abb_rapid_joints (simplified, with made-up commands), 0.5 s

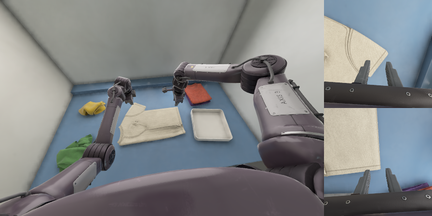R joints 92 27 -117 72 -59 3 48, 603 -187 92, 15 0 -99, 99 0 15, 33. L joints 35 -3 -10 67 -14 -87 -66, 660 123 95, 25 0 -97, 97 0 25, 33. Torso joints 789. Base. Camera 133 -12 690, 58 -9 -81, -16 -99 0
T_ROB_R: MoveAbsJ [92.1,27.1,-117.1,72.5,-59.4,2.9,47.6], v10, fine, tool0;
T_ROB_R: g_MoveTo 33.0;
T_ROB_L: MoveAbsJ [34.5,-3.0,-10.0,66.6,-13.8,-86.6,-65.8], v10, fine, tool0;
T_ROB_L: g_MoveTo 33.2;
Set_torso [788.8];
Set_base [0.0,0.0,0.0];

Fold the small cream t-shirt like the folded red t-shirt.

T_ROB_R: MoveAbsJ [92.5,27.9,-117.0,74.1,-59.5,2.2,48.1], v150, fine, tool0;
T_ROB_L: MoveAbsJ [33.7,-2.9,-10.0,68.2,-13.9,-87.2,-65.7], v150, fine, tool0;
Set_base [51.0,0.1,0.1];
